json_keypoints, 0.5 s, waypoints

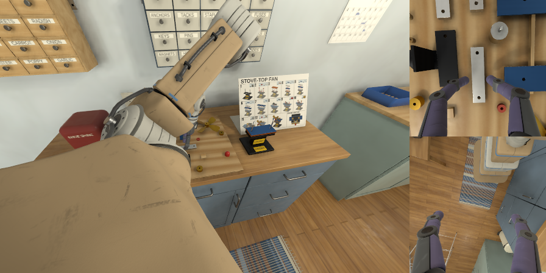R 295 -181 255, 0 0 -100, 0 100 0, 126, tips 0 -74 146, 0 74 147. L 164 549 41, -25 6 -97, 24 97 0, 32, tips 0 25 146, 0 -24 146. Base. Head 65 42. Camera 54 77 520, 31 67 -67, 91 -42 0
{"right": {"points": [295.5, -181.2, 374.8, 295.1, -254.3, 254.9, 295.3, -108.2, 254.8], "thumb": [0.0, -74.4, 146.1], "index": [0.0, 73.7, 146.7]}, "left": {"points": [194.3, 541.6, 156.8, 170.6, 574.1, 40.8, 157.8, 523.5, 41.0], "thumb": [0.0, 24.6, 145.7], "index": [0.0, -24.2, 146.1]}, "base": [0.0, 0.0, 0.000], "head": [1.134, 0.735]}

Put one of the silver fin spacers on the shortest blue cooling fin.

{"right": {"points": [295.5, -181.1, 374.8, 295.1, -254.2, 254.8, 295.3, -108.1, 254.8]}, "left": {"points": [192.6, 542.8, 144.4, 168.6, 573.9, 28.4, 156.6, 526.4, 28.5], "thumb": [0.0, 22.7, 146.2], "index": [0.0, -22.7, 146.3]}}
